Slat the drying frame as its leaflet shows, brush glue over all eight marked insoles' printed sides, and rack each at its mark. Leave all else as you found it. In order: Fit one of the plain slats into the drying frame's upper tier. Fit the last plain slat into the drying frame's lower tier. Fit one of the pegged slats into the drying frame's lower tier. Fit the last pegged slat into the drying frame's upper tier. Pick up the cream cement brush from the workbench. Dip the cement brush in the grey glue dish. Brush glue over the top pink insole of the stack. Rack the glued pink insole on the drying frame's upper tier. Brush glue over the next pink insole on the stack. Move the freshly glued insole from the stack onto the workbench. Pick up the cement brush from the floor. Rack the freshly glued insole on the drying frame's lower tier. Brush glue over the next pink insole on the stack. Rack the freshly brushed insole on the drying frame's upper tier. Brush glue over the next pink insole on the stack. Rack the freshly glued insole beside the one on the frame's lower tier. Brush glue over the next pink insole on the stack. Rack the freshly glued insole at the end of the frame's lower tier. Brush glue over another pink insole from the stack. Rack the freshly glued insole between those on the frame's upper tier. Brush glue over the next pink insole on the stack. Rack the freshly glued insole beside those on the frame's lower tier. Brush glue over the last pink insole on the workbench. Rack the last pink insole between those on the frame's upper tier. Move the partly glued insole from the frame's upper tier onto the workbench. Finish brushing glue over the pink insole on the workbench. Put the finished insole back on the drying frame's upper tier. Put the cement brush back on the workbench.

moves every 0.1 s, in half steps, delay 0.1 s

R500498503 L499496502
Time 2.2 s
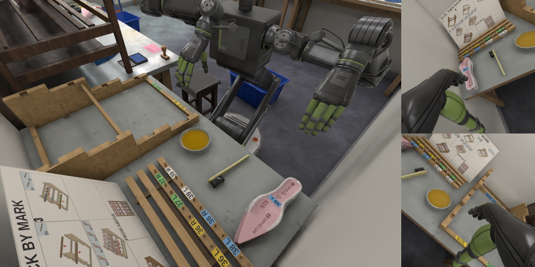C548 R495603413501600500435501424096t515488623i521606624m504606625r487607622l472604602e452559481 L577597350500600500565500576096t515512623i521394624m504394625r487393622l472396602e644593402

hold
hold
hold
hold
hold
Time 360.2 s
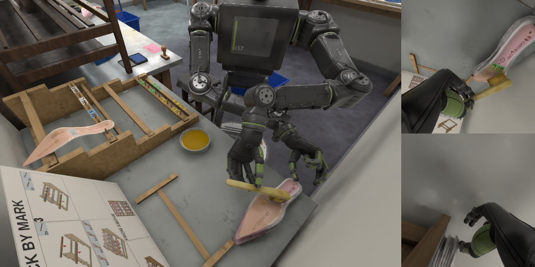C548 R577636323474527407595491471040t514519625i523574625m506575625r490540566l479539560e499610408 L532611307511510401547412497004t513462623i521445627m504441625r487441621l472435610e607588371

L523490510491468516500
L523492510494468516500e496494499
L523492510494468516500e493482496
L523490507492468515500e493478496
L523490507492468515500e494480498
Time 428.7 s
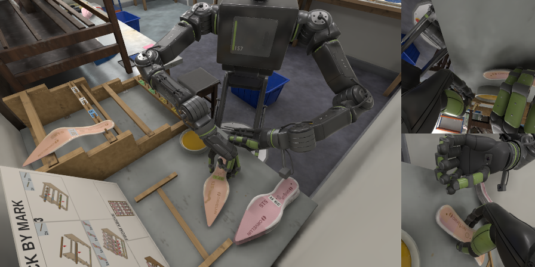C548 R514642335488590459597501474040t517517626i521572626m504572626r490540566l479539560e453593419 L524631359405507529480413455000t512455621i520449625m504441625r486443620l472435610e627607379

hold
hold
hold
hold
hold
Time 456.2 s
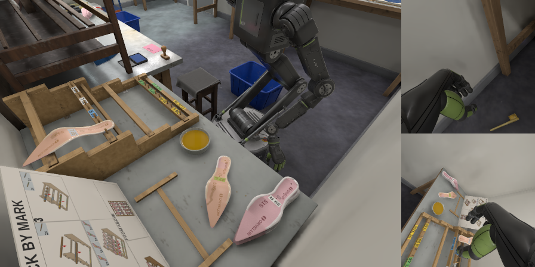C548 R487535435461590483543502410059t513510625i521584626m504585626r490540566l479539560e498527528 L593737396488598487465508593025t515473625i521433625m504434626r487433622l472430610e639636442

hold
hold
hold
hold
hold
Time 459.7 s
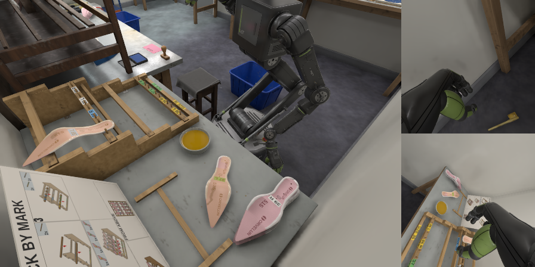C548 R487548434461590483543502410059t513510625i521584626m504585626r490540566l479539560e497540528 L593750396488598487465508593025t515473625i521433625m504434626r487433622l472430610e638649442

R497542503e498542499 L499542502e497542500
R500536503e503540497 L500536500e500540500
R500536503e503538497 L502536501e502540501
R499538502e501540498 L502538501e500540500
R499538502e501540498 L499538502e498540499
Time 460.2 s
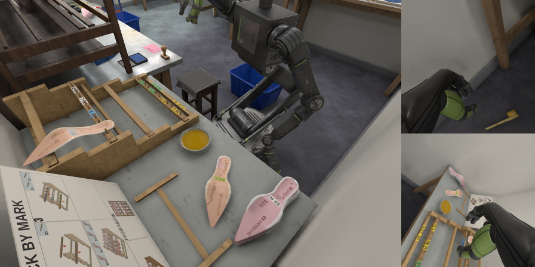C548 R487560435461590483543502410059t513510625i521584626m504585626r490540566l479539560e497551528 L593762396488598487465508593025t515473625i521433625m504434626r487433622l472430610e638660442

R499540502e501540498 L499538502e498540499
R499538502e501540498 L500536500e500540500
R497538503e501540498 L500536500e500540500
R499536502e503538497 L499536502e501538498
R499540502e501540498 L499538502e498540499
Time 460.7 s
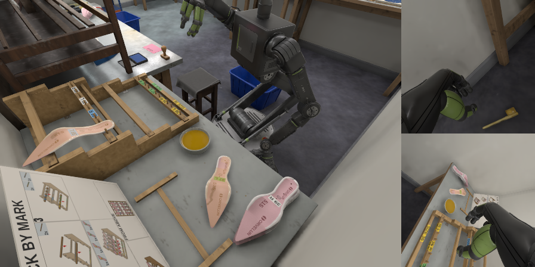C548 R487571435461590483543502410059t513510625i521584626m504585626r490540566l479539560e497562528 L593773396488598487465508593025t515473625i521433625m504434626r487433622l472430610e638671442

R499540502e501540498 L500538500e500540500
R497538503e501540498 L500538500e500540500
R497536503e503538497 L500536500e501538498
R499540502e501540498 L500538500e500540500
R499540502e503540497 L500538500e500540500
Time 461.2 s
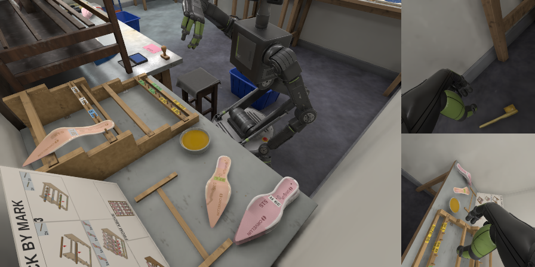C548 R487582435461590483543502410059t513510625i521584626m504585626r490540566l479539560e497573528 L593784396488598487465508593025t515473625i521433625m504434626r487433622l472430610e638682442

R499540502e501540498 L499538502e500542500
R499540502e501542498 L499540502e500542500
R499540502e501542498 L499540502e500542500
R499540502e501540498 L500538500e500542500
R499540502e501540498 L500538500e500540500
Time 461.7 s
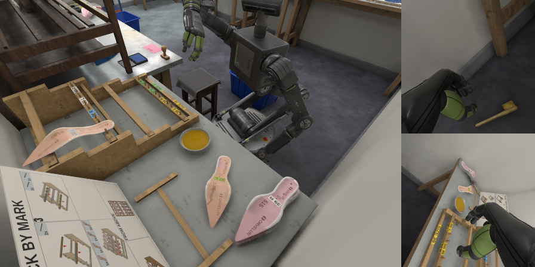C548 R487593435461590483543502410059t513510625i521584626m504585626r490540566l479539560e497584528 L593795396488598487465508593025t515473625i521433625m504434626r487433622l472430610e638693442

R499538502e503540497 L500538500e500540500
R497540503e501542498 L500538500e500542500
R499540502e501542498 L500538500e500542500
R497540500e501542498 L499540502e498542499
R497538500e503540497 L499538502e498540499
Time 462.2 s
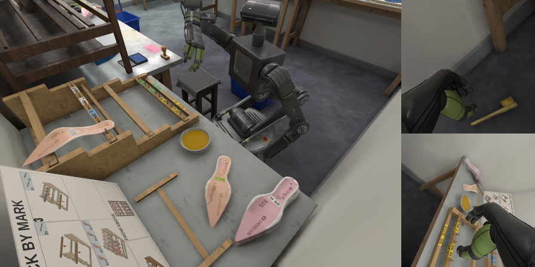C548 R487604435461590483543502410059t513510625i521584626m504585626r490540566l479539560e497595528 L593806396488598487465508593025t515473625i521433625m504434626r487433622l472430610e638705442

R499534502e505536497 L500532500e504536498
R499528502e510534495 L500524500e508534497
R499518502e508524494 L500516500e505524497
R499510502e503514497 L501510498e501514498
hold
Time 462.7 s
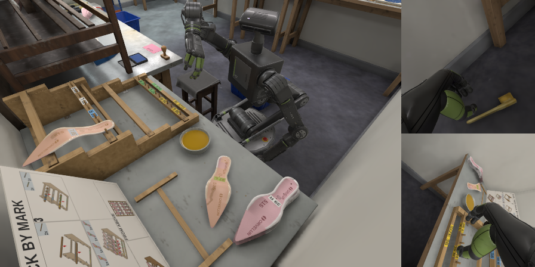C548 R487611435461590483543502410059t513510625i521584626m504585626r490540566l479539560e499603527 L593813396488598487465508593025t515473625i521433625m504434626r487433622l472430610e639712442

L500500500
hold
hold
hold
hold
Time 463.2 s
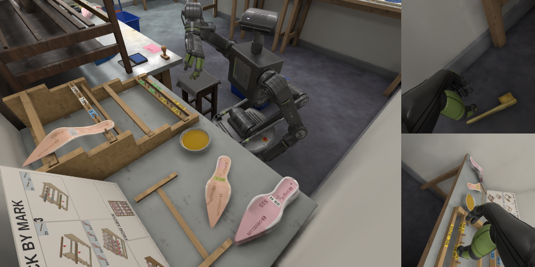C548 R487611435461590483543502410059t513510625i521584626m504585626r490540566l479539560e498603527 L593813396488598487465508593025t515473625i521433625m504434626r487433622l472430610e639712442

hold
hold
hold
hold
hold
